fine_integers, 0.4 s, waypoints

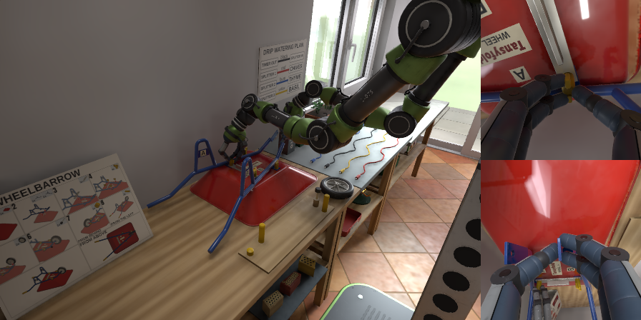R 607 -86 175, 0 38 -93, -100 0 0, 0, tips 0 -7 145, 12 6 145, -12 6 145. L 692 157 135, 15 -8 -99, 41 91 -1, 3, tips 0 21 142, 12 -2 146, -12 3 145. Base. Camera -59 967 730, 58 -66 -48, -75 -66 1
60688,-8610,17455,-20135,20027,3925,0,0,-748,14467,1151,619,14532,-1152,593,14542,69218,15734,13495,6231,29125,-639,316,0,2099,14161,1151,-169,14612,-1152,315,14466,0,0,0

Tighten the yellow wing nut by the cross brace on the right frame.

60686,-8765,17308,-20170,20097,3897,10,0,1813,13015,1152,-1821,13061,-1152,-1985,12943,69269,16176,13526,11607,27469,-1047,0,0,180,13423,1152,2338,13110,-1151,2374,13149,1,-45,-1
